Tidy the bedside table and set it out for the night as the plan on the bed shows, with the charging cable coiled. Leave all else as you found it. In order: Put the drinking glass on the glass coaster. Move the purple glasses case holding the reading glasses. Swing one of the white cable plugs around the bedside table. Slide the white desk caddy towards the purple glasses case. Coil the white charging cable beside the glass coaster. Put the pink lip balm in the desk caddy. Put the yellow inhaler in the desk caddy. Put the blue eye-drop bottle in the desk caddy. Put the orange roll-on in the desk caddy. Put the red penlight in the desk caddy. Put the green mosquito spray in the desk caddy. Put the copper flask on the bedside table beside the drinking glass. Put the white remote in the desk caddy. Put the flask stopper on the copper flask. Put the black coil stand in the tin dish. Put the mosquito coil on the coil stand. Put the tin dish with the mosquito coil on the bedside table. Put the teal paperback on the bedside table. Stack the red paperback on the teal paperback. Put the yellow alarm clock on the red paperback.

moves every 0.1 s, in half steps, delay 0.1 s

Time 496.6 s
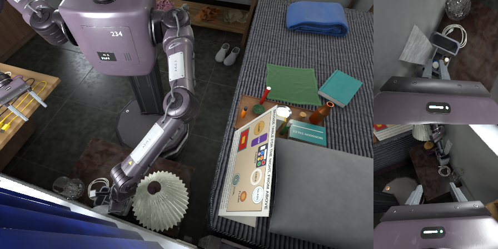C559 R351658356557571458441500419070e318590461 L419721287454589499496499600015e495621339

hold
hold
hold
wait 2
L502482501
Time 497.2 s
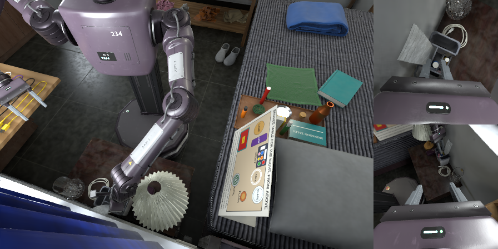C559 R351658356557571458441500419070e318590461 L419721287454589498496500600024e494622339

L502462501
L502434501
L503414505500496500500
L519404518501476498500
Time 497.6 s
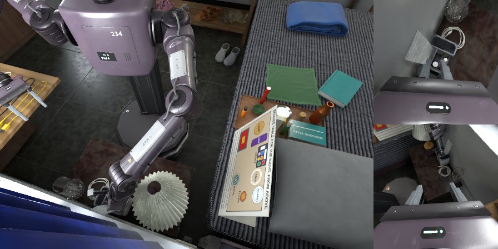C559 R351658356557571458441500419070e318590461 L419713287453589498496500600024e498617338

L538406538503456497514
L561428563505442495500
L580452583505434495500
L590472591505434495500
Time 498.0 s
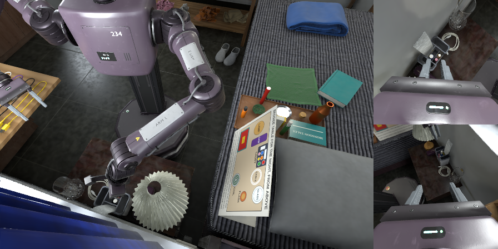C559 R351658356557571458441500419070e318590461 L427694295458590486466499594024e516608342

L596486590505436495500e580492550
L603498584505438497500e575494556
L610506580505440497500e574500560
L620516569505440497500e568504568
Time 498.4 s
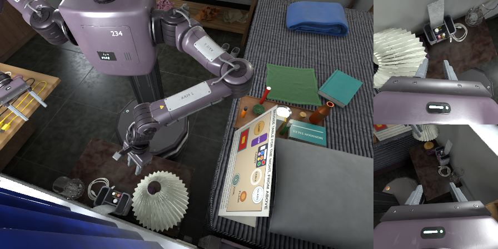C559 R351658356557571458441500419070e318589461 L448689313472592471425498567038e537606354

L625524558503440497500e564510577
L628530551503440497500e561510582
L631530546503442497500e555506590
L630528544501442498500e549504597
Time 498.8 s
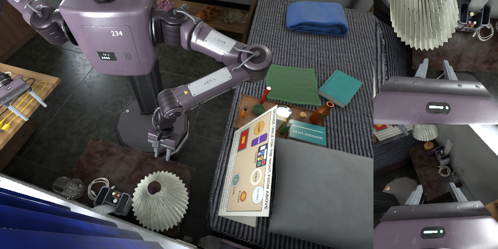C559 R351658356557571458441500419070e318589461 L476694326489593464404498526038e552608371

L628528543501444498500e543504601
L629526547501444498500e530498604
L628520551501442498500
L625514558500442498500
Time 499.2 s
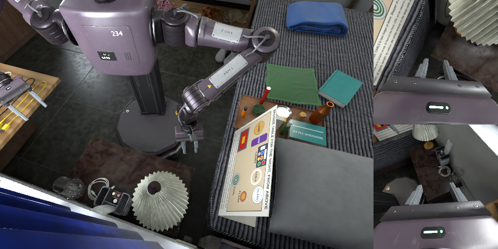C559 R351658356557571458441500419070e318590461 L504700336506593464402500482038e562608395

L625510564499444496500
L620502571499444496500
L614494577499442496500e485488607
L609488584499442496500e477488607
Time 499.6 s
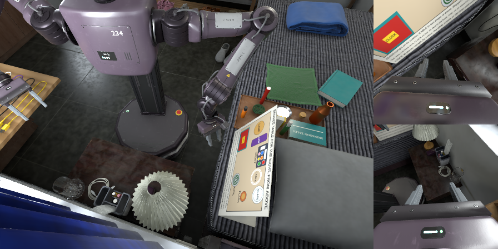C559 R351658356557571458441500419070e318590460 L529702347520593469416501447038e563605420

L602484590499442496500e469490602
L596478596499440494500
L589472604499438494500
L580470610499436494500e452484580
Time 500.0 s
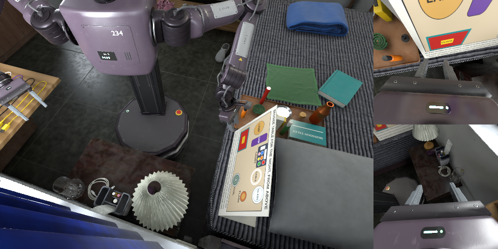C559 R351658356557571458441500419070e318590460 L555699369536592483453502412038e557602443

Re500500500 L571472612496434493500e453488569
L553486598498438492500
L536502580501444494500e493474504
L523510550499460494500e509474485
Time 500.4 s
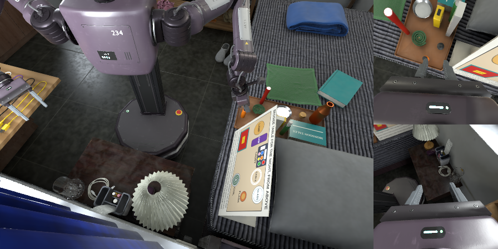C559 R351658356557571458441500419070e318590460 L570694390544590498495501400038e548599458

L511514526499476496500e511492485
L503508512501488498500
L499504504
L500502502500498500500
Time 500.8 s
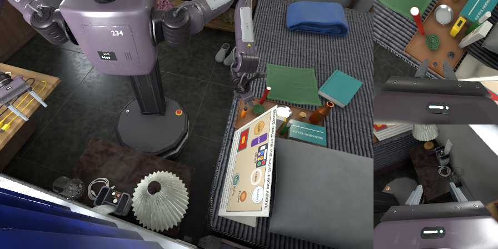C559 R351658356557571458441500419070e318590460 L574696400546588510522500402038e549596456

L500500500
hold
hold
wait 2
L498500499
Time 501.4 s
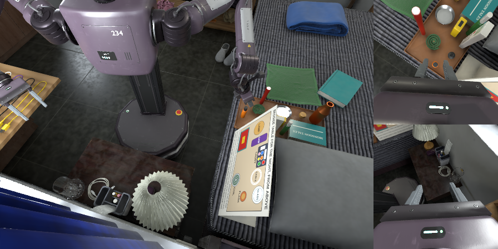C559 R351658356557571458441500419070e318590460 L574696400546588511523500403038e549596455

hold
L498500500
hold
hold
L500510502
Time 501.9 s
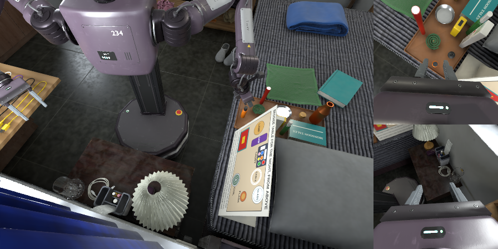C559 R351658356557571458441500419070e318590460 L574696400546588511523500403038e549596455

L502522501
L502536501
L500544502e511510485
L500538500e511510485
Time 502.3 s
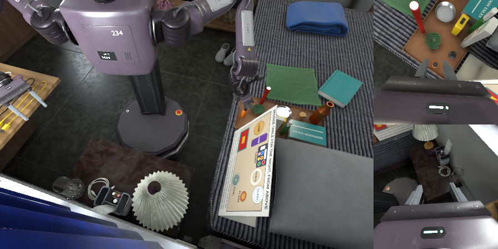C559 R351658356557571458441500419070e318590460 L574700400546588511523500403038e551596453

L500526500e508510490
L500512500
hold
hold
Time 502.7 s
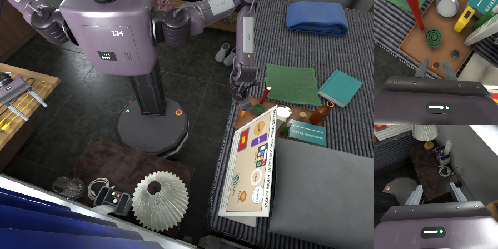C559 R351658356557571458441500419070e318590460 L574707400546588511523500403038e553599451

L498500500500500500470
hold
hold
hold
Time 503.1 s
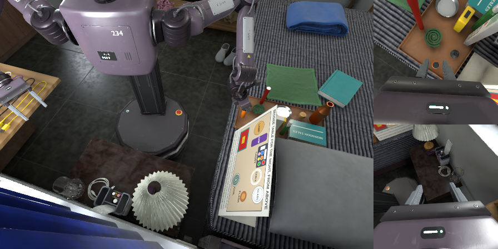C559 R351658356557571458441500419070e318590460 L574707400546588511523500403027e553599451

hold
hold
L500496502
L500488500
L500478500
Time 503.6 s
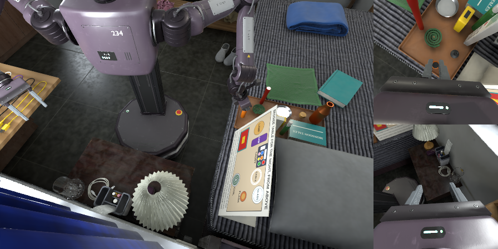C559 R351658356557571458441500419070e318590460 L574707400546588511523500403015e553598451

L499464502
L500454502
L500460500
L500472500
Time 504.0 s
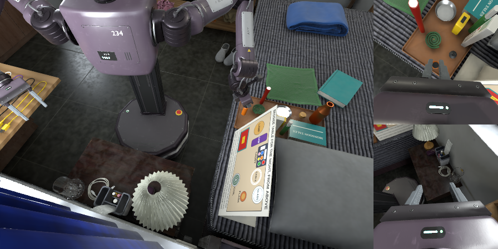C559 R351658356557571458441500419070e318590460 L574700400546588511523500403015e550596454

L500486502
hold
L500498500
Le497506505
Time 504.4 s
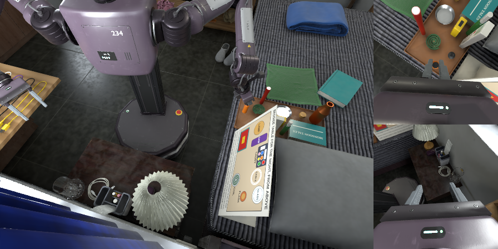C559 R351658356557571458441500419070e318590460 L574696400546588511523500403015e549595455

hold
hold
L493494489499508502500
L483490473498516507500
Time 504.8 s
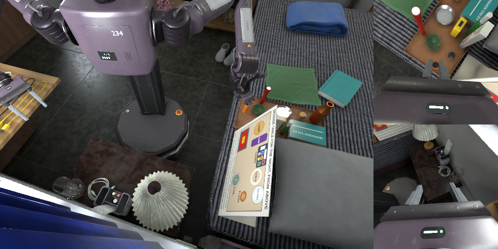C559 R351658356557571458441500419070e318590460 L574696400546588511523500403015e549596456

L466490453497524513500
L448496432495532522500e511512487
L430508414493536531500e520522474
L414518408492538535500e531526457
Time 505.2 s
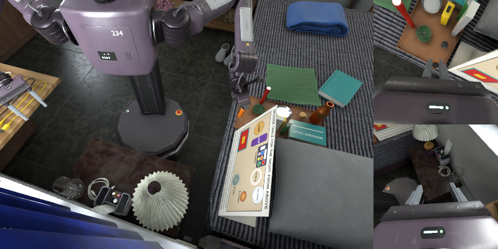C559 R351658356557571458441500419070e318590460 L567694390537593501505499400015e550597454

L403526408492538535500e534524446
L397528414490538533500e530520445
L392526419489544530500e527516442
L389526426487552524500e527514436
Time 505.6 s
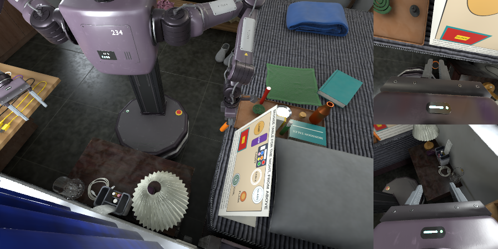C559 R351658356557571458441500419070e318589460 L549699372514599490481493402015e557602443

L395524423486558518500e527514423
L399522416483562514500
L399514416482566511500
L393502425480572509500
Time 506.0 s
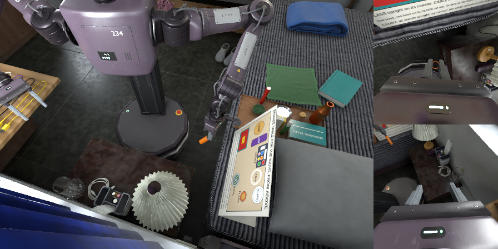C559 R351658356557571458441500419070e318590460 L522705352489597479441477423015e563605425

L387494441479576507500
L382488457479578505500
L377482470478578503500
L374476481478578503500e486504409
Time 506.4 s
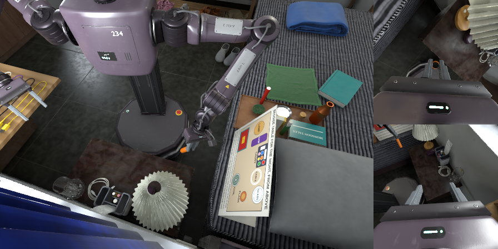C559 R351658356557571458441500419070e318590460 L497705339470593477411465472015e563608404

L374470490479578505500
L374464492481576507500
L374462492483576506500
L377458485481574507500
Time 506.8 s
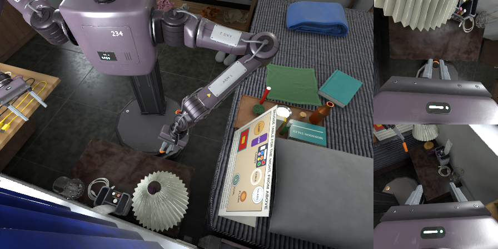C559 R351658356557571458441500419070e318590461 L473700336457589484411462525015e558609383

L381458476481570507500e430486391
L386460464481568507500
L394464446481564507500
L403468431483560506500
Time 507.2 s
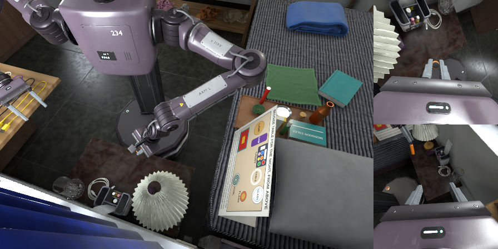C559 R351658356557571458441500419070e318589460 L442690330447585501447466578015e543606360

L412474419483552506500
L424486407481542505500
L437506396473528498500
L451526393469512493500
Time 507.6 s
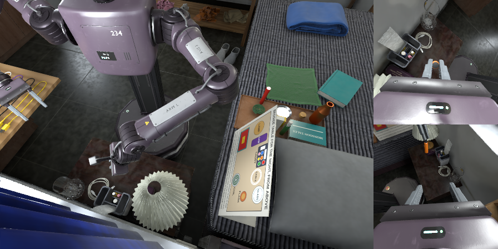C559 R351658356557571458441500419070e318589461 L422685312446584512484476596015e520603343

L465544406473504490500
L478554427477504491500
L489546455484506494500
L497530478491506498500
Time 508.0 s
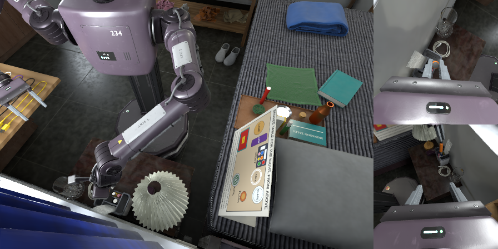C559 R351658356557571458441500419070e318589461 L412694292452588500492496600015e500605338

L502518491496504499500
L503508497
hold
L502500501
